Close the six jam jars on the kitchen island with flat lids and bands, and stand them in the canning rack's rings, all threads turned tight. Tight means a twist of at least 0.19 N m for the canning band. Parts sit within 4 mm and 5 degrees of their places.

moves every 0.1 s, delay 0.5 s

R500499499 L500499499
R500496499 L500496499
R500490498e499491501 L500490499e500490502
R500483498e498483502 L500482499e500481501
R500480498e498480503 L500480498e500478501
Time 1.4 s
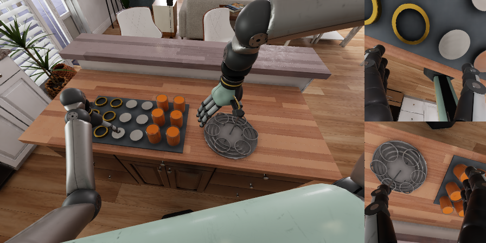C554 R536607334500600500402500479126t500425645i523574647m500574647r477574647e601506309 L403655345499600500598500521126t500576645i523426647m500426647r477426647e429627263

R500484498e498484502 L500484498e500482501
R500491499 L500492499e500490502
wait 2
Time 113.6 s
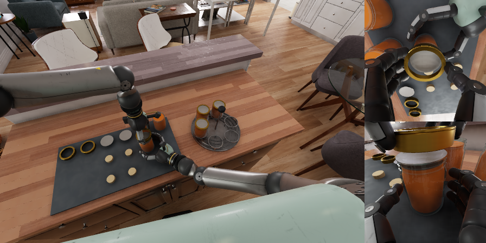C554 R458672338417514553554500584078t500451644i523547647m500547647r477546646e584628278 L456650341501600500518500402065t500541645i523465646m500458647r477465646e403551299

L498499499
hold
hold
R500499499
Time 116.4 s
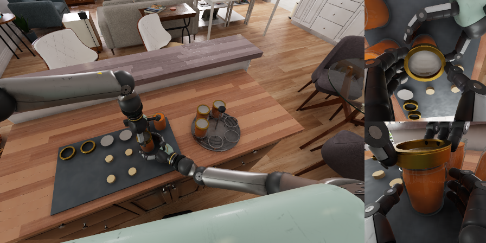C554 R458672338417514553554500584078t500451644i523547647m500547647r477546646e584628279 L456653340501600500518500402065t500541645i523465646m500458647r477465646e403553299

Rt500522496i500491499m500491499r500490499 L500501499500557500500
Rt500531493i500485498m500485498r500484498 L500501498499557500500e509487504
Rt500529493m500485498 L500501499499558500500
Rt500530492i500482497m500482497r500481497 L500501499500557500500
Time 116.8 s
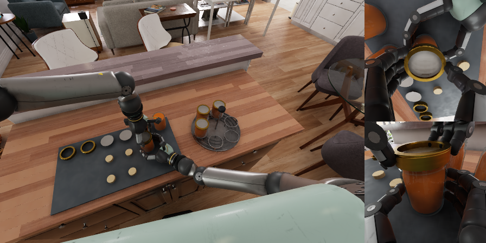C554 R458672339417514553554500584066t500457645i523541647m500541647r477540646e584629279 L456654341501600500495500400065t500541645i523465646m500459646r477466646e404553299

L500501499500557500500e512486504
L500501499500558501500
L500501499500559501500
L500501498500557500500e513486503
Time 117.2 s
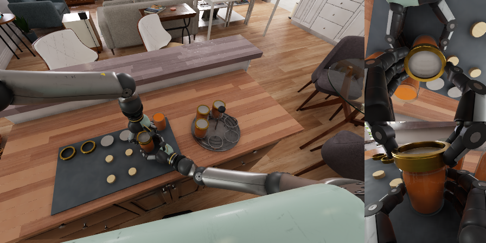C554 R458672338417514553554500584063t500459645i523541647m500541647r477540646e583629279 L456655341500600500422500437064t500541645i523465646m500459646r477466646e406547300

L500501498500557500500e510489502
L500501498500558500500e508495502
L500501499500558500500e503500501
L500501499500557500500e502502501
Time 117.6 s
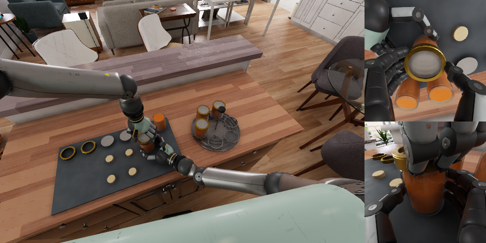C554 R458673338417514553554500584063t500460645i523540646m500540646r477540646e583629279 L456655341500600500402500519064t500541645i523465646m500459646r477466646e410541301

L500501498500558500500e502502501
L500501498500558500500e501502501
L500501499500557500500e502500501
L500501498500557500500e502501501
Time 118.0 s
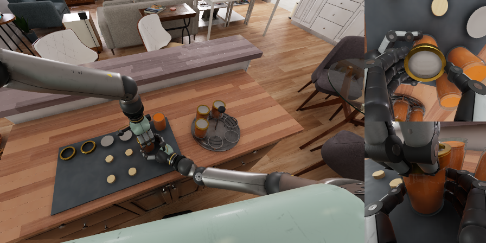C554 R458672338417514553554500584063t500460645i523540646m500540646r477540646e583629278 L456655341500600500452500588064t500541645i523465646m500459647r477466646e414535302

L500501498501558499500e499502500
L500501499500558499500e500501500
L500501499500558500500e502502501
L500501498500556500500e502501501
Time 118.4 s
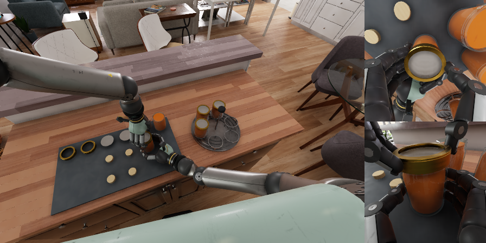C554 R458672338417514553554500584063t500460645i523540646m500540646r477540646e583629278 L456656341500600500536500593064t500541645i523465646m500459647r477466646e414535302

L500501499500548499500e496506500
L500500499500537499500e491513499
L500500499500520499500
L500500499500507500500
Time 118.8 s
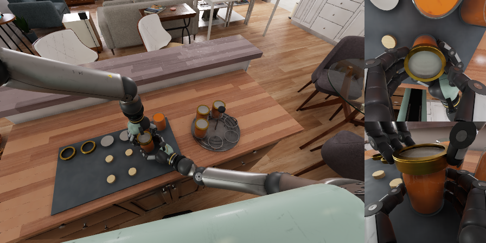C554 R458672338417514554554500584063t500460645i523540646m500540646r477540646e583629279 L456656341500600500595500533064t500541645i523465646m500459646r477466646e414535302

hold
hold
Lt500484498i500507499m500511499r500507499
L500500499500500499500t500501500i500501500m500501500r500501500
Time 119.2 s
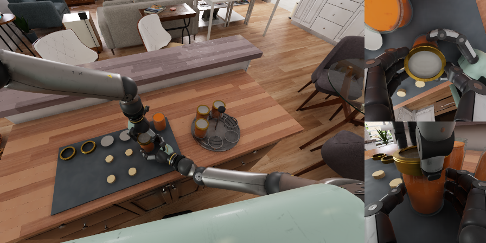C554 R458672338417514553554500584063t500460645i523540646m500540646r477540646e583629279 L456656341500600500593500462064t500541645i523465646m500459647r477466646e413537302

L500500499500501499500i500499500m500499500r500499500
L500500498500501500500
L500500498500501500500t500499500i500499500m500499500r500499500
L500500499500498500500t500501500i500499500m500499500r500499500
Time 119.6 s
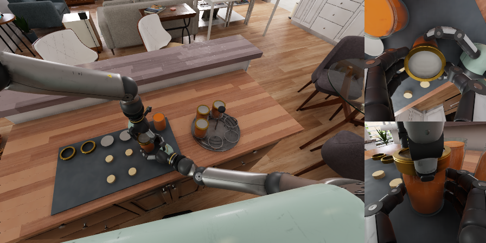C554 R458672338417514553554500584063t500460645i523540646m500540646r477540646e583629278 L456656341500600500590500456064t500541645i523465646m500459647r477466646e413537302

L500500499500485500500t500503500i500496500m500496500r500496500
L500500499500469500500t500504500i500495500m500496500r500495500
L500499499500455500500m500497500r500496500
L501499499500446500500t500501500m500499500
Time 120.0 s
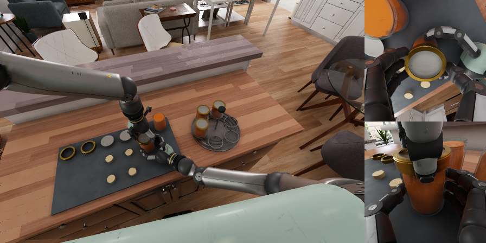C554 R458672338417514553554500584063t500460645i523540646m500540646r477540646e584629278 L456656341500600500589500455069t500544645i523464646m500457646r477465646e412537302

L501499499500442500500t500499500i500497500m500502500r500496500
L500499499500442500500t500498500
L500499499500441501500m500503500
L500499499500442501500
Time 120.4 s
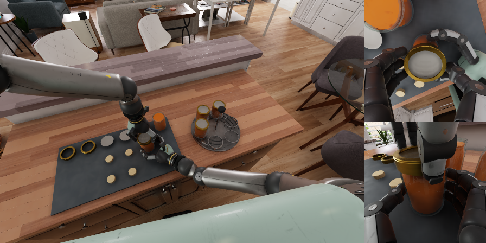C554 R458672338417514553554500584063t500460645i523540646m500540646r477540646e583629278 L456656340500600500597500477073t500546645i523461646m500454647r477462646e411539301

L500499499500442500500e496513499
L500499499500441500500
L500499499500442501500
L500499499500442501500
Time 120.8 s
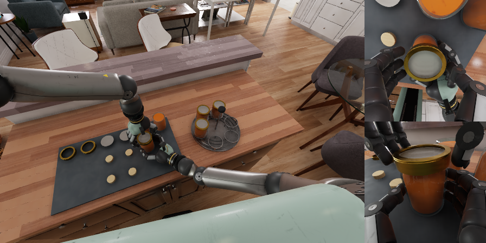C554 R458672338417514553554500584063t500460645i523540646m500540646r477540646e583629278 L456656340500600500582500558074t500547645i523458646m500455647r477458646e407546300

L500500499500442501500e500509499
L500500499500442500500e501502501
Re499501503 L500499499501452500500e501499501
L500498498500463500500e502496502
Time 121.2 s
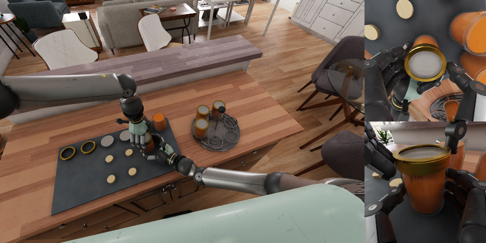C554 R458673338417514553554500584063t500460645i523540646m500540646r477540646e583629278 L456656341500600500507500600072t500546645i523457646m500456647r477457646e405553299

L500498499500479500500
L500500499500493500500
hold
L500499499500500500500
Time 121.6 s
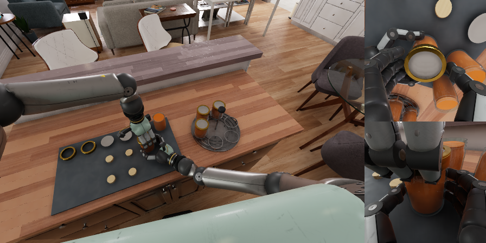C554 R458672338417514553554500584063t500460645i523540646m500540646r477540646e584629278 L456656341500600500428500569071t500546645i523457646m500456647r477457646e404556299

Lt500498500i500502500m500502500r500502500
Lt500495500i500506500m500505500r500506500
Lt500491500i500509500m500509500r500509500
Lt500489500i500505500m500501500r500505500
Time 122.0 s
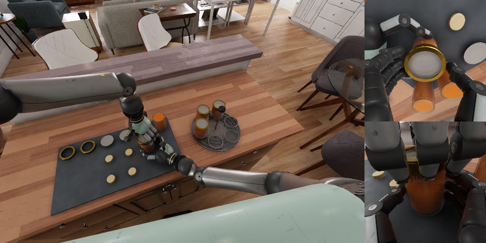C554 R458672338417514553554500584063t500460645i523540646m500540646r477540646e584628279 L456655341500600500408500540071t500546645i523457646m500456647r477457646e404555299

Lt500501500i500505500m500499500r500505500
Li500500501r500501500
Lt500494499i500503500m500505500r500503500
Lt500485498i500506499m500509499r500506499
L500500499500503500500t500479497i500509499m500511499r500509499
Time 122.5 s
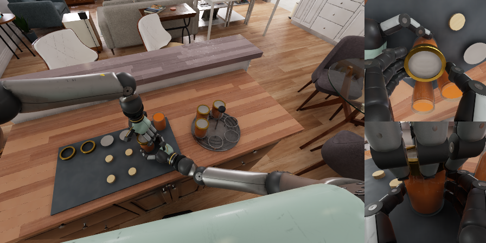C554 R458672338417514553554500584063t500460645i523540646m500540646r477540646e584628279 L456655341500600500408500540067t500543645i523463646m500458647r477462646e404555299

L500500499500517500500e503494501
L501500498500533500500i500509499m500511499r500509499
L501500498500545500500t500481497
L501500498500553500500
Ri500483498 L501500498500557500500e507484504
L500500498500557500500
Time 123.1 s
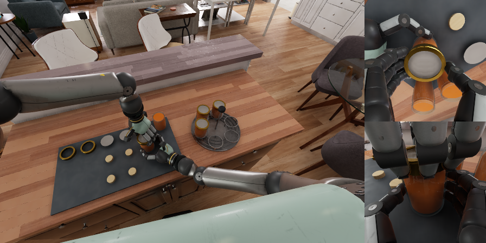C554 R458672338417514553554500584063t500460645i523540646m500540646r477540646e584628279 L456655341500600500408500540067t500542645i523464646m500458647r477464646e404555299

L500500498500557499500
L500500498500556499500
L500500498500557500500e511484503
L500500498500557500500
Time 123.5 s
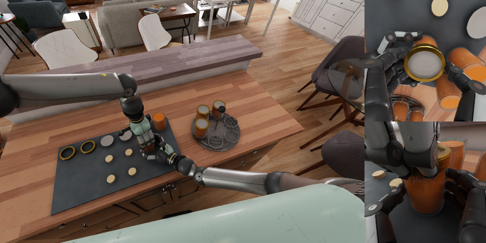C554 R458672338417514553554500584063t500460645i523540646m500540646r477540646e584628279 L456656341499600500452500587066t500541645i523464646m500458646r477465646e406550300

L500500498500557500500
L500500499500555499500
L500500499500552499500e500499500
L500500499500546500500e496509500
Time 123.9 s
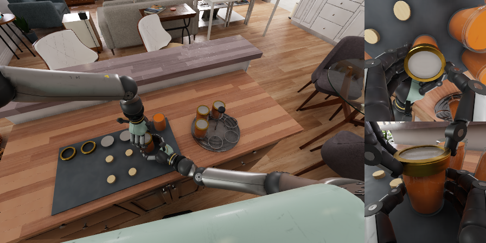C554 R458673338417514553554500584063t500460645i523540646m500540646r477540646e583629279 L456657341500600500535500594066t500541645i523464646m500458646r477465646e408545301

L499500499500536500500
L499500499500529500500e499501500
L501499500501524499500i500513498r500503500e499504500
L501499501501519499500i500515498r500499500
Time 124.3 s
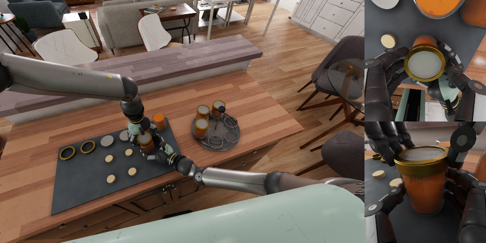C554 R458672338417514553554500584063t500459645i523540646m500540646r477540646e583628279 L456656341500600500593500536066t500541645i523464646m500458646r477465646e413537302

L501499502501511500500
R499500496
L501499501
Lr500502500
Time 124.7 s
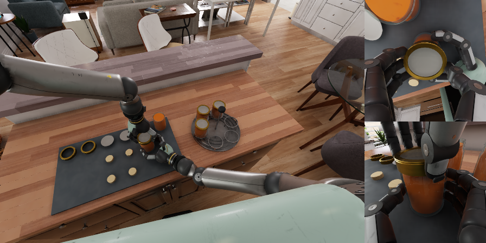C554 R458672339418514555556501583063t500459645i523540646m500540646r477539646e583629279 L456657340500600499598500481065t500541645i523461647m500458646r477470646e412539302

Rt500524495i500487499m500487499r500486499 Lt500486498i500512499m500508500
Rt500508499i500496500m500496500r500495500 L501499501500501499500t500495500i500504500m500503500r500501500
R499500496500499500500t500499500i500501500m500501500r500501500 L501499501500500499500t500501500i500499500m500499500r500499500
hold
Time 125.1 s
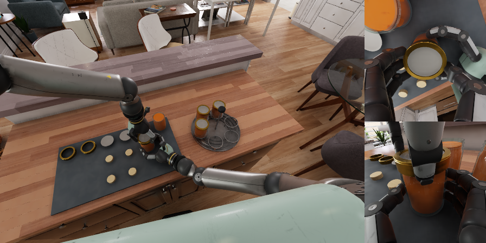C554 R458672339418514555556501583063t500459645i523540646m500540646r477540646e583629278 L456657340500600500594500465064t500540645i523461647m500458646r477469646e411539302

Rt500499500 L501499500501499500500t500501500i500499500m500499500r500498500
R499499497501499500500t500499500i500501500m500500499r500499500 L500499500501498500500i500499500m500499500
Rt500497500i500502500m500502500r500502500 Lt500502500i500497500m500497500r500496500
R499500497500500500500t500492500i500506500m500506500r500506500 L500499500500498500500t500506500i500493500m500494500r500490500
R499499498t500494500i500506500m500506501r500506500 L500497500t500508500i500494500m500494500r500484500
